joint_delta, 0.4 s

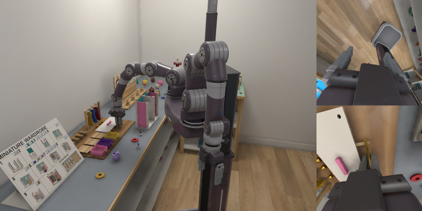R joints 42 80 7 64 0 29 73, 417 -513 31, 0 0 -100, -91 42 -1, 13. L joints 95 -3 56 124 1 3 -77, 45 374 207, 0 0 -100, 33 -94 0, 94. Torso joints 848. Base. Camera 388 1180 867, -15 -91 -38, -99 16 -1

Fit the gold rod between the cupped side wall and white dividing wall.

R500487503511500500501487 B500500500
